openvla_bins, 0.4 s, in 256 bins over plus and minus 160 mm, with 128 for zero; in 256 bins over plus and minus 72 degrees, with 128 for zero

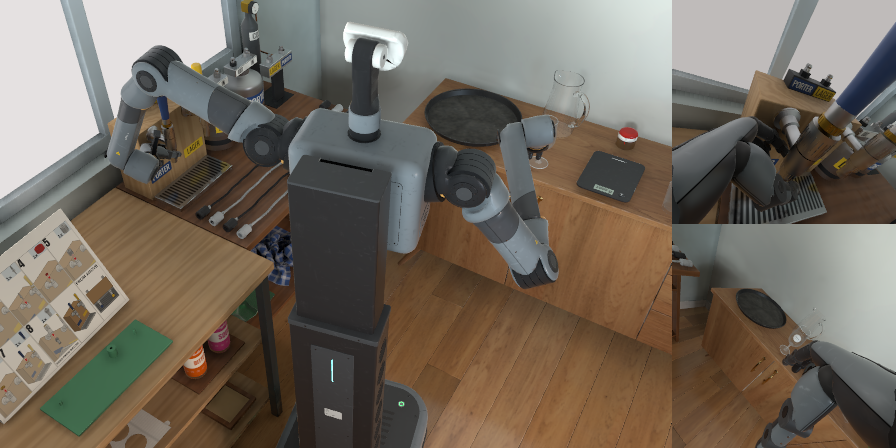R 516 -158 1895, 1 73 68, 32 -65 69, 96, tips 17 -13 122, 29 106 123, 6 107 125, -18 107 121. L -482 -209 2001, 54 -10 83, 82 25 -51, 18, tips 16 -22 123, 26 -70 125, 6 -44 75, -13 -40 66. Base. Camera 1395, -1 -73 -68

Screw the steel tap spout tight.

128 128 128 128 128 128 255 128 128 128 128 128 128 128 128 128 128 128 128 128 128 128 128 128 128 49 128 128 128 128 128 128 128 128 128 128 128 128 128 128 128
